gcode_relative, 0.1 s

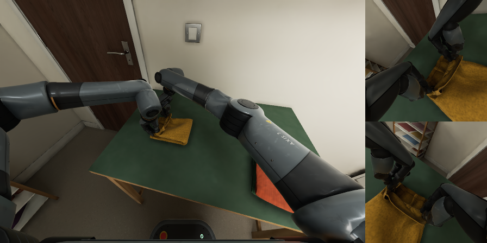R 636 95 59, -17 -23 -96, 18 95 -26, 0, tips 14 41 121, 23 47 124, 6 56 123, -13 48 121. L 522 128 59, -6 -28 -96, -60 -76 26, 0, tips 12 -50 120, 23 -45 123, 6 -65 123, -13 -52 121. Base. Head 0 46. Camera 131 0 524, 70 0 -72, 0 -100 0

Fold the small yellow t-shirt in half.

T1 G91 G1 X1.1 Y3.2 Z-2.0
T2 G91 G1 X0.7 Y3.3 Z-1.7 A0.0 B0.0 C0.5 S0.0
